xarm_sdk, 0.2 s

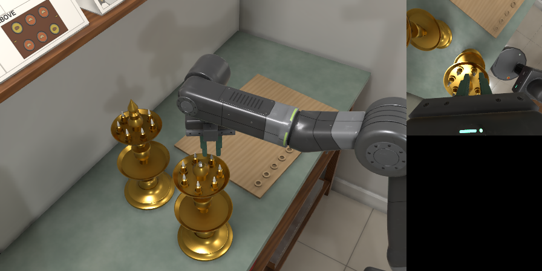R 597 -121 1127, 0 0 -100, -94 -34 0, 22. Base. Camera 346 550 1912, 26 -65 -72, -94 -34 -4
arm.set_servo_cartesian([597.1, -120.5, 1126.6, 179.9, -0.1, -70.3])
arm.set_gripper_position(167)
base.move(0.0, 0.0, 0.0)

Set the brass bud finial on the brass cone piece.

arm.set_servo_cartesian([596.4, -131.3, 1151.9, 179.9, -0.1, -69.5])
